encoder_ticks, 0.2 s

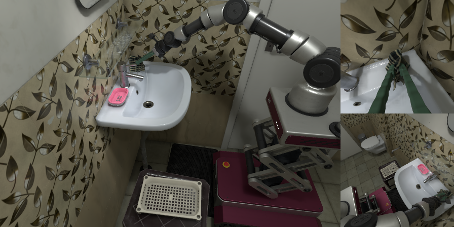R joints 35 67 22 62 12 2 142, 852 -317 881, 78 -13 -61, -17 -99 0, 7. Torso joints 178. Camera 522 764 1501, 10 -73 -68, -99 -13 0
2445,2815,2297,2751,2187,2073,3667,7,178

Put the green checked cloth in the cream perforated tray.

2507,2740,2351,2885,2180,2036,3641,7,178
